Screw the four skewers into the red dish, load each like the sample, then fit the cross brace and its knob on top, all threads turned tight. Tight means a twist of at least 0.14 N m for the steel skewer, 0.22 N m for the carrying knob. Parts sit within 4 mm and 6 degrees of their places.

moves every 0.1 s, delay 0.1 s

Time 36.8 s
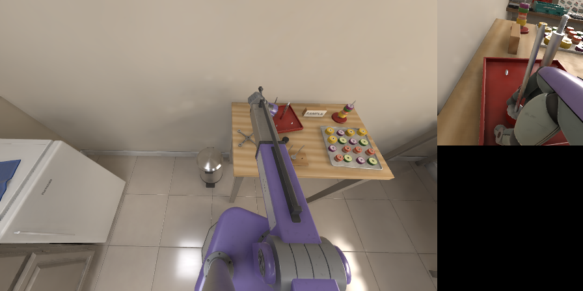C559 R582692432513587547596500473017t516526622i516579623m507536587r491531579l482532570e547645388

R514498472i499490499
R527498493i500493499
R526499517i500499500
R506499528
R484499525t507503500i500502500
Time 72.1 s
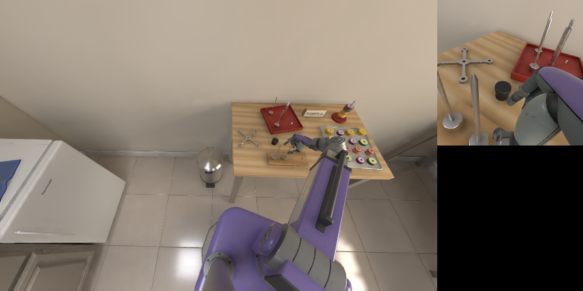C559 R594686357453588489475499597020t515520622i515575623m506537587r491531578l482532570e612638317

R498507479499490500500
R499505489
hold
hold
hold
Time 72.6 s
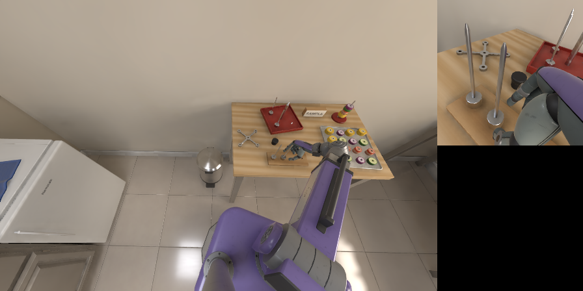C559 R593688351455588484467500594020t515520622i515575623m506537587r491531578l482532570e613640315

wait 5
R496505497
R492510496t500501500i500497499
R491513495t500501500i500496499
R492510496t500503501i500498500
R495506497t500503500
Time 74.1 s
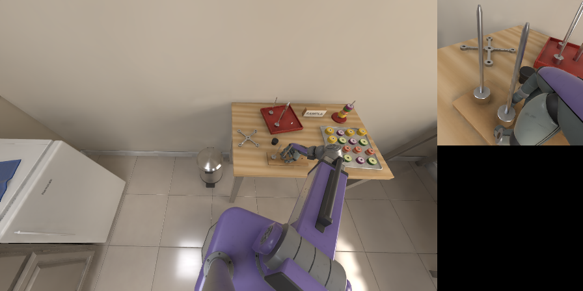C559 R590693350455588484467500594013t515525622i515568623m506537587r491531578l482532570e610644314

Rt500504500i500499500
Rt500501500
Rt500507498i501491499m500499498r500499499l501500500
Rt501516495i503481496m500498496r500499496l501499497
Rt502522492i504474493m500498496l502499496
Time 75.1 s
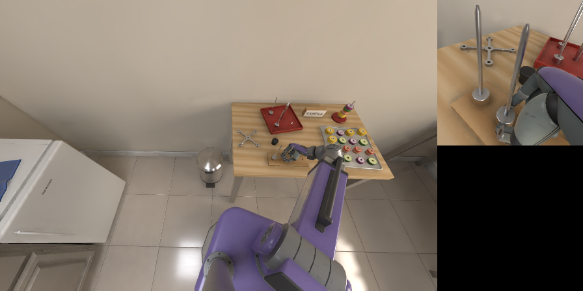C559 R590693350455588484467500594005t515528622i516563622m506533578r491529571l483530562e610644314

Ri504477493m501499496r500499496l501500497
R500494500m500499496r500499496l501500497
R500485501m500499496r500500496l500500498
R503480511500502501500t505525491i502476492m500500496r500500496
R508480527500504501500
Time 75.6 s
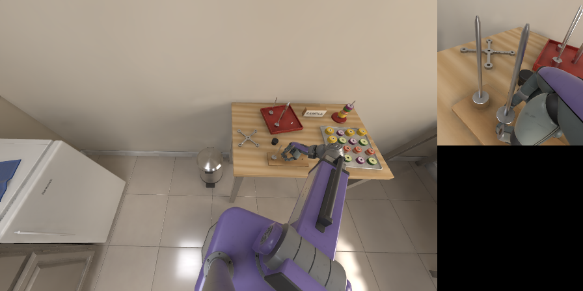C559 R590689351454588484468500595004t515528622i516563622m507532573r492529566l483530558e610640315

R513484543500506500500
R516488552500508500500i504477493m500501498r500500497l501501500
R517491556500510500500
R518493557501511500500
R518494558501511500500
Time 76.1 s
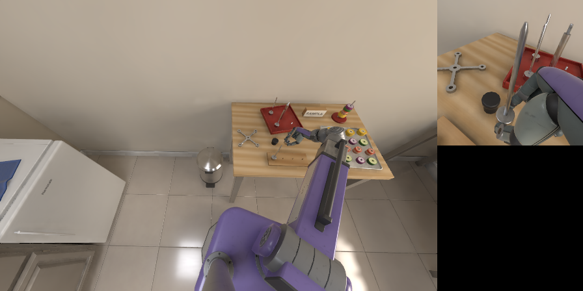C559 R597683376452587490480501598005t516528622i516563622m507533570r492528565l483531557e615636334

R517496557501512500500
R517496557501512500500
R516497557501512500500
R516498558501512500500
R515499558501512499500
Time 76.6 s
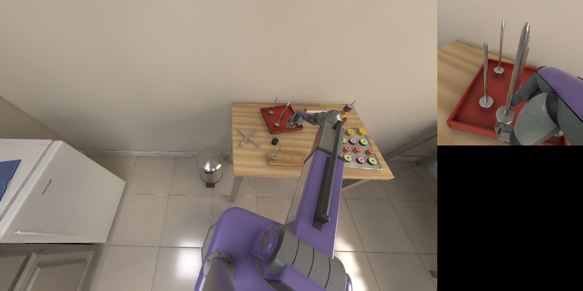C559 R606682408451587500501500600005t516528622i516563622m507533570r492528565l483531557e620636356

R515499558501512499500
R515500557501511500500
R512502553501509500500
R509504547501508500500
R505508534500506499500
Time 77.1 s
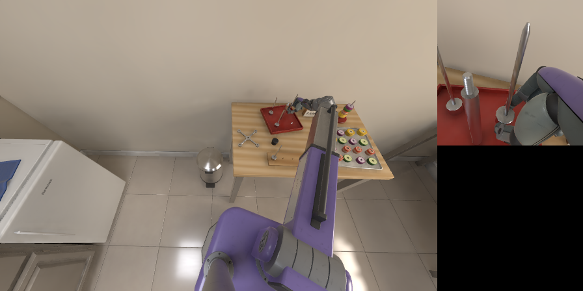C559 R611683434452587508516500599005t516528622i516563622m507533570r492528565l483531557e622637378

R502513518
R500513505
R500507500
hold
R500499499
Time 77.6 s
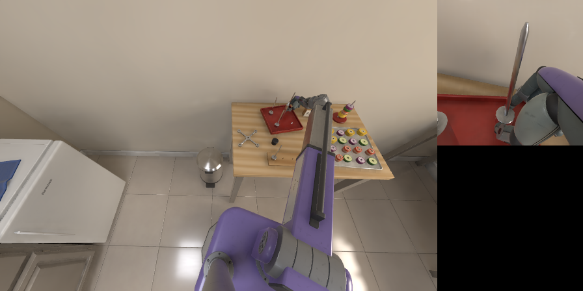C559 R611688437452588508518500598005t516528622i516563622m507533570r492528565l483531557e622641383

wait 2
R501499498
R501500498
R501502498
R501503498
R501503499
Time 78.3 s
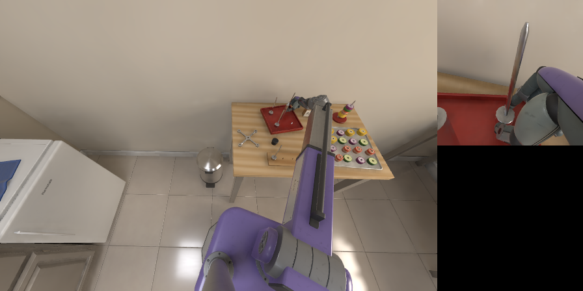C559 R611689437453588508518500598005t516528622i516563622m507533570r492528565l483531557e622642383

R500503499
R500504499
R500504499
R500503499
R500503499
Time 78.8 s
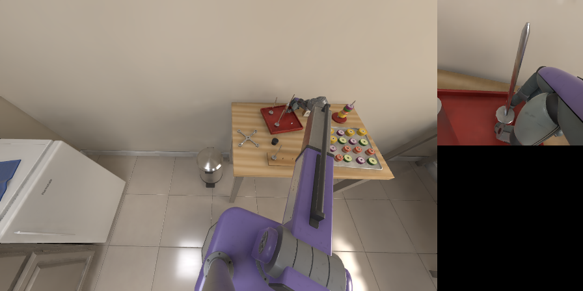C559 R611691437452588509518500598005t516528622i516563622m507533570r492528565l483531557e622644383

hold
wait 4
Rt502513496i501488497r500500499
Rt500499500i500499500r500500501l500501500
R500497498i500501500r499500500l499500500
R499497498t500499500r500500499l500499500
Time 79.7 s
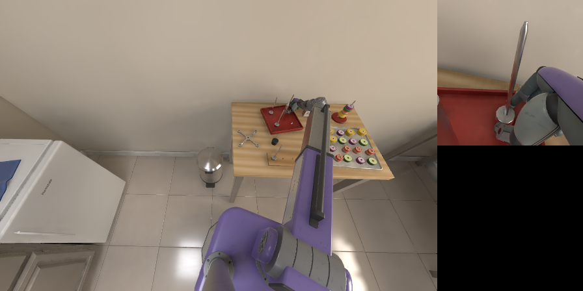C559 R611692437453588508518500598007t516527622i516565623m507533570r492528565l483531556e622645383

R491499491r500500499l501500500
R486501484t500499500i500499500l501500500
R501502483t500496500i500502500m500500501r500500501l500500501
R521501488t500498500m500502505r500501505l500500506
R527501506t499499500i500490500m499501510r500501506l500499508
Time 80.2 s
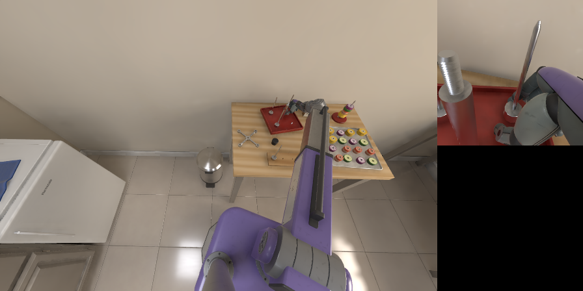C559 R612692433453588509518500598017t516524622i515579623m507533572r492529566l483531558e623645378

R516499523t499501500i500487499m500501507l500500506
R491499526i500495499m500500508r500501503l500500506
R472499514i499500500m500501506r499501503l500500505
R471499490m499501505r499501503l500502507
R481501474t508507500m499501503r499501503l500502504
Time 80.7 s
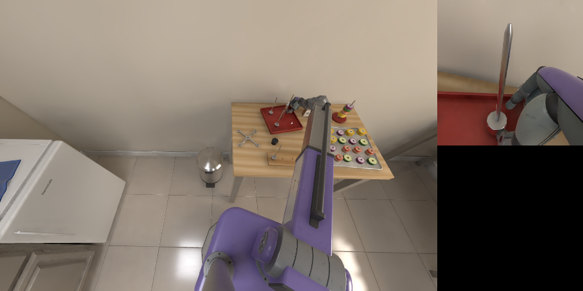C559 R609692439453588508518501598017t512520623i515569623m507535584r491530574l482531567e620645385

R508500472i500501500m500501503r500501503l500502504
R528499483t501502500m500501502l500501502
R531499505i500491500r500500501
R518498522i500487500m500501501
R490499526i500495500
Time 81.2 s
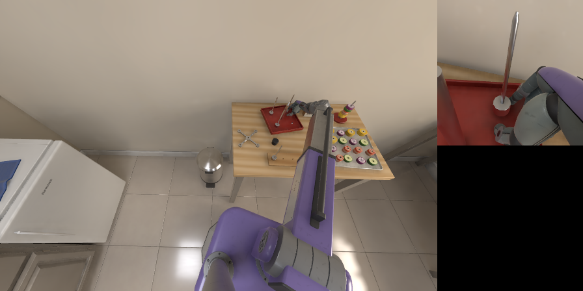C559 R616692435452588509518500598013t516525622i515571623m506536586r491531578l481532570e626645383

R472500514t499500500i500499500
R470499491i500502500
R481500474t509506500
R508500472t506506499
R528499484t502502499
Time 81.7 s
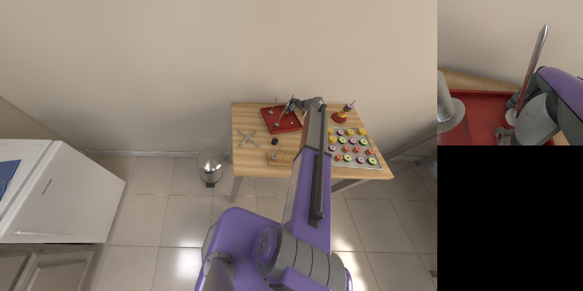C559 R608692433453588509518500598017t516525622i516578623m506536587r491531578l481532570e619645379

R531499506t499500500i499491500
R519498522t499499500i500487499
R491498526i500495499
R472500514i500500499
R470499490i500502500
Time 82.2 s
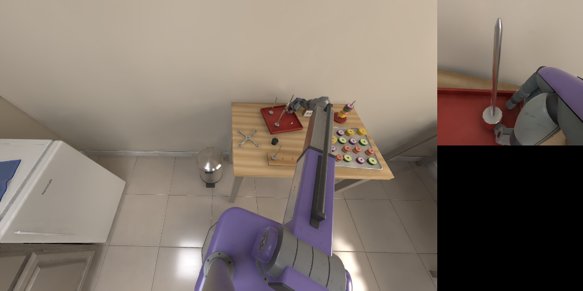C559 R613692440452588508518501598017t510520622i515568622m506537587r491531578l481532570e622645386

R482500474t508508500
R509499472i500501501
R529499484t501502500
R531499506i499491500
R518499523i500486500
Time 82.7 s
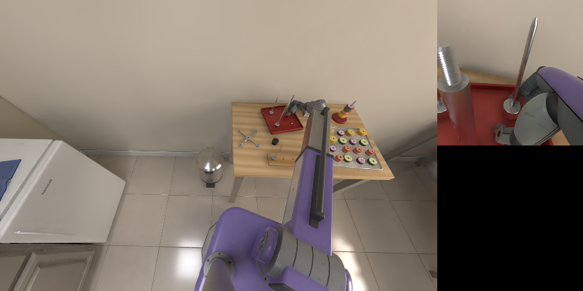C559 R614692433453588509518500598016t516526622i515577623m506537587r491531578l481532570e625645379

R491498526i500495500
R472499514i500499500
R470499490i500502500
R481501474t508507500
R508500473t505506499
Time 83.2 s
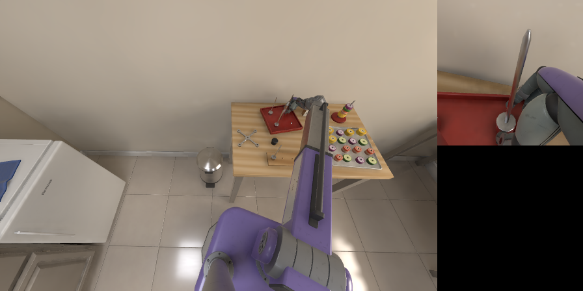C559 R608692436453588508518500598014t515524622i515570623m506537587r491531578l481532570e619645381

R528498484t501501500
R531499506i499492499
R518499522t499499500i500487499
R491499526i500495500
R472499514i500500501
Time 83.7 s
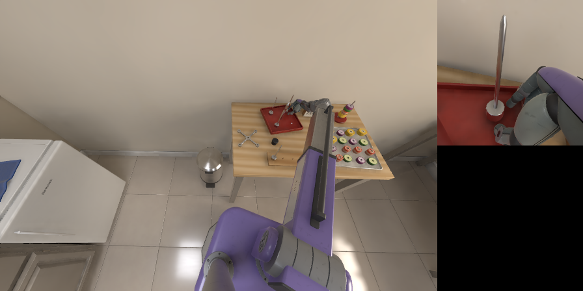C559 R616692438452587508518500598012t515525622i515568623m506537587r491531578l481532570e625645386

R470498490
R481500474t508507500i500501500
R508499472t505507500
R529499484t501502500
R532500505
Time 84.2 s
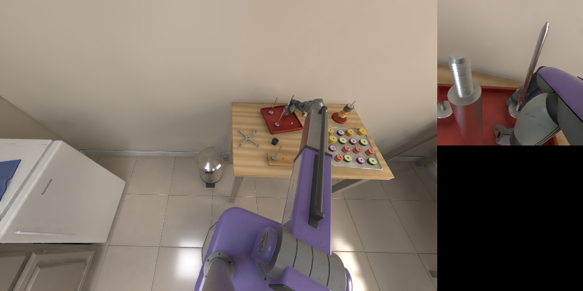C559 R610692433453588509518500598017t516526622i516580623m506537587r491531578l481532570e622645378

R519499522t499499500i499487499
R491498526i500495499
R472499515i500499500
R471499490i500502501
R481500474t509507500
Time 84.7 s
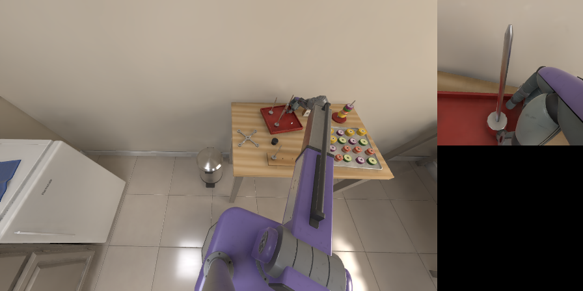C559 R610692440453588508518501598019t508518622i515569623m506537587r491531578l481532570e620645385

R508499472t506507499
R528498484t501502500
R532500506i499492499
R519499522t499499500i500487499
R491499526i500495500
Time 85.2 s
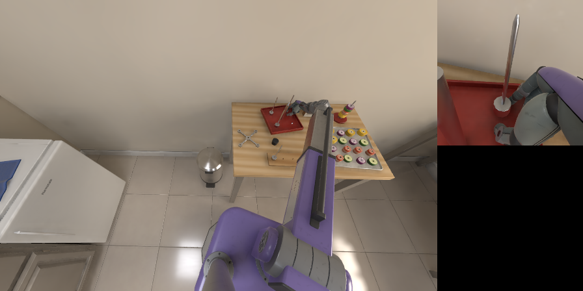C559 R616692437452587508518500598012t515526622i515570623m506537587r491531578l481532570e626645383

R472499514i500500501
R470498490
R481500474t508507500i500501500
R508499472t506507500
R528499484t501502500
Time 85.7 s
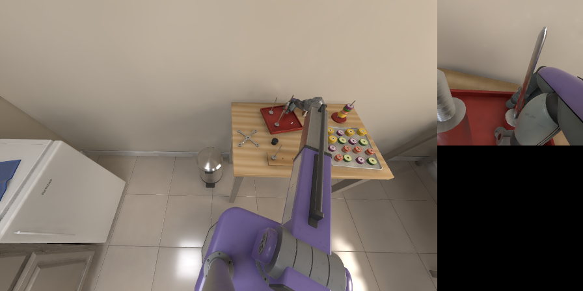C559 R608692433452588509518500598016t516525622i516577623m506537587r491531578l481532570e619645379

R531500506i499492499
R519499522t499499500i500487499
R491498526i500495500
R472499514i499500500
R471499490i500502500
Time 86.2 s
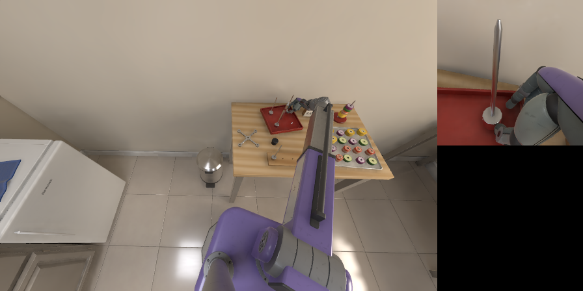C559 R612692440453588508518501598019t508519622i515569623m506537587r491531578l481532570e622645386

R480500475t508507500i500501500
R500499476t505506499
R514498487t501502500
R515499496
R510499497t499499500i499489499
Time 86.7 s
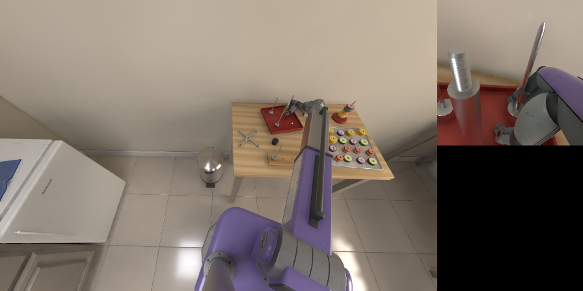C559 R610692433453588509518500598017t516526622i515579623m506537587r491531578l481532570e621645379

Ri500487499
Ri501486499
Ri502485499
Ri502483499
Ri502482498
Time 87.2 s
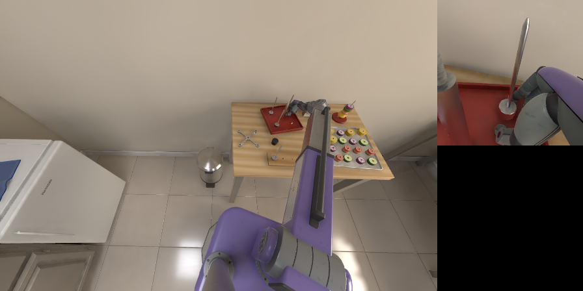C559 R611692433452588509518500598017t515525622i514578623m506537587r491531578l481532570e622645379

R507499494i502481498
R514499491i502479498
R517499503i502479497
R511499522i503481497
R493499528
